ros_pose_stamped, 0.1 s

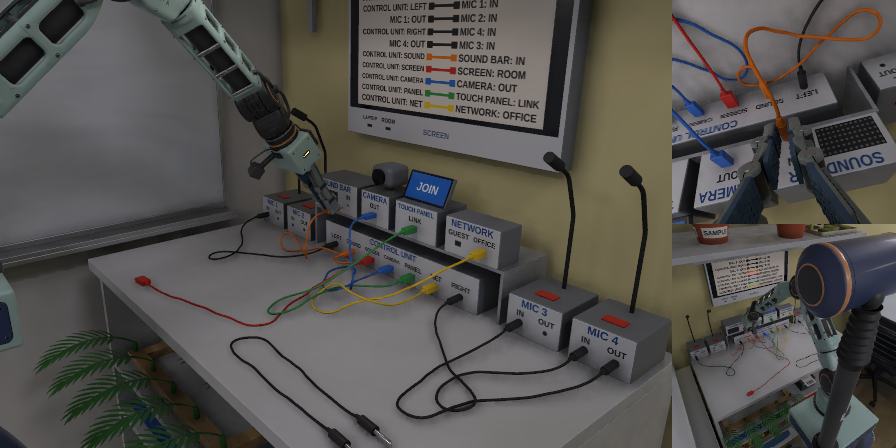R 725 59 959, 58 0 -81, 0 100 0, 11. Base. Camera -6 -883 1309, 59 74 -32, 78 -62 0
pose: {position: {x: 0.7250, y: 0.0593, z: 0.9592}, orientation: {x: 0.000, y: 0.952, z: 0.000, w: 0.305}}
gripper: {position: 0.0107}
base: {forward: 0.0000, left: 0.0000, turn_left: 0.000}

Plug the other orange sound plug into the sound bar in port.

pose: {position: {x: 0.7299, y: 0.0587, z: 0.9617}, orientation: {x: 0.000, y: 0.952, z: 0.000, w: 0.305}}
gripper: {position: 0.0000}
base: {forward: 0.0002, left: 0.0000, turn_left: 0.000}
